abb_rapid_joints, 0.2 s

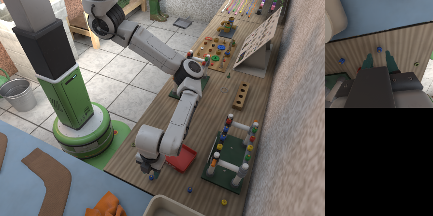R joints -11 65 92 95 -65 -91 6, 666 -305 60, 0 0 -100, -100 0 0, 39. Torso joints 505. Base. Camera 864 -631 837, -29 61 -74, 90 43 1
MoveAbsJ [-10.8,64.5,91.5,95.0,-64.7,-90.8,5.7], vmax, fine, tool0;
g_MoveTo 38.7;
Set_torso [505.0];
Set_base [0.0,0.0,0.0];

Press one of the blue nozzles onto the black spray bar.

MoveAbsJ [-10.8,64.5,91.6,95.1,-64.7,-90.8,5.7], vmax, fine, tool0;
Set_base [0.0,-0.2,0.0];
